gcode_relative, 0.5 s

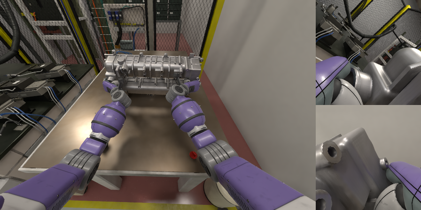R 707 -159 1044, 96 0 -27, 0 -100 0, 33, tips 16 30 123, 22 77 125, 4 78 125, -12 77 122. L 693 293 1046, 99 -2 -14, -2 -100 -2, 57, tips 15 -11 125, 20 -83 126, 4 -83 125, -13 -84 121. Base. Head 3 45. Camera 129 4 1395, 71 4 -70, 5 -100 0

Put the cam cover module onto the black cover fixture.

T1 G91 G1 X0.0 Y14.1 Z0.0 A0.0 B0.0 C0.0 S17.9
T1 M100 (thumb) 3.9 3.7 -4.0
T1 M100 (middle) -0.1 2.4 1.8
T1 M100 (ring) 0.4 2.3 0.7
T2 G91 G1 X1.3 Y-14.9 Z0.1 A0.0 B0.0 C0.0 S42.6
T2 M100 (index) 0.5 1.4 -0.9
T2 M100 (middle) 0.4 1.2 0.0
